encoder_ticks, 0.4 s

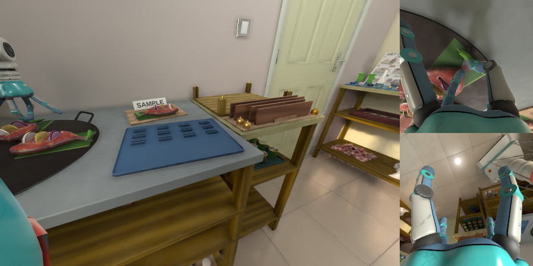R joints 66 98 -28 123 121 -110 -38, 301 -379 313, 0 0 -100, 0 100 0, 126, tips 0 -73 123, 72 0 123, 0 72 123, -72 0 123. L joints -1 96 -47 35 -44 73 -4, 130 847 31, -3 -5 -100, 46 89 -6, 13, tips 0 13 123, 96 0 108, 0 -13 123, -93 0 111. Torso joints 420. Base. Head 40 27. Camera 147 59 222, 68 57 -45, 64 -77 0
2800,3164,1735,3447,3429,798,1611,126,0,-73,123,72,0,123,0,72,123,-72,0,123,2036,3135,1516,2441,1551,2876,1998,13,0,13,123,96,0,108,0,-13,123,-93,0,111,420,0,0,2048,2503,2355

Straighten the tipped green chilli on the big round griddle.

2801,3163,1734,3447,3429,797,1613,126,0,-73,123,72,0,123,0,72,123,-72,0,123,2019,3142,1518,2460,1563,2866,2002,13,0,14,123,96,0,108,0,-13,123,-96,0,109,420,0,0,2048,2503,2355
